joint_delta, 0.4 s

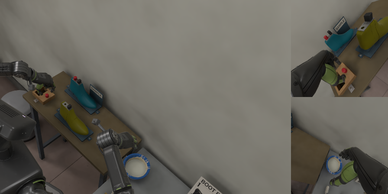R joints 112 53 -85 122 -101 89 -111, 440 -177 189, -1 0 -100, 100 0 -1, 86, tips 15 -4 124, 21 97 126, 3 97 126, -12 98 122, -28 98 106. L joints 93 98 -88 132 78 -61 27, 367 353 67, 0 -1 -100, -98 19 0, 24, tips 15 -20 124, 15 -74 125, 7 -44 74, -10 -40 66, -21 -40 59. Torso joints 226. Camera -80 -638 1419, 50 39 -77, 76 -63 17

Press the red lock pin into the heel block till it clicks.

R500500500500500500500501t500500500i500500500m500500500r500500500l500500500 L483503485504477524507494t500498500i500503500m499500500r500500499l500501500
